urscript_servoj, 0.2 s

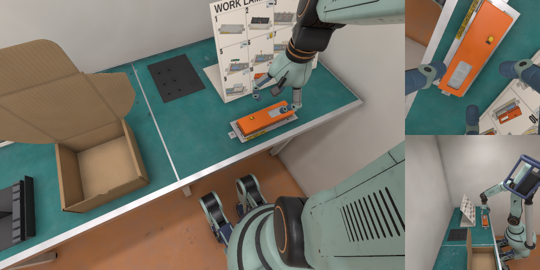R joints 30 -13 126 8 57 -34, 278 -141 127, 0 0 -100, 100 0 0, 68, tips 0 -42 144, 36 21 144, -36 21 144. Torso joints 73. Base. Head -25 63. Camera 64 184 547, 41 -19 -89, -42 -91 0
servoj([0.5218, -0.2334, 2.1906, 0.1390, 0.9908, -0.5879])
rq_move(134)
set_thumb([0.000, -0.042, 0.144])
set_index([0.036, 0.021, 0.144])
set_middle([-0.036, 0.021, 0.144])
set_torso([0.073])
set_base([0.000, 0.000, 0.0000])
set_head([-0.4321, 1.0996])

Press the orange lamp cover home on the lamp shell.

halt
